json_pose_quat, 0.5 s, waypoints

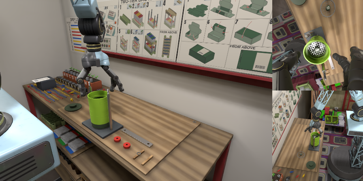R 512 214 986, 1 0 -100, 90 -43 0, 107, tips 0 -69 176, 30 109 169, 0 61 178, -30 100 174. Base. Camera 81 -400 1275, 69 62 -38, 66 -75 -2
{"arm": {"position": [0.512, 0.214, 0.986], "rotation": [0.001, 0.847, 0.532, 0.003], "gripper": 0.107, "thumb": [0.000, -0.069, 0.176], "index": [0.030, 0.109, 0.169], "middle": [0.000, 0.061, 0.178], "ring": [-0.030, 0.100, 0.174]}, "base": [0.000, 0.000, 0.000]}

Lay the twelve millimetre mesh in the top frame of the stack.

{"arm": {"position": [0.513, 0.214, 0.994], "rotation": [0.001, 0.847, 0.532, 0.002], "gripper": 0.111, "thumb": [0.000, -0.067, 0.176], "index": [0.030, 0.124, 0.157], "middle": [0.000, 0.066, 0.178], "ring": [-0.030, 0.124, 0.157]}}
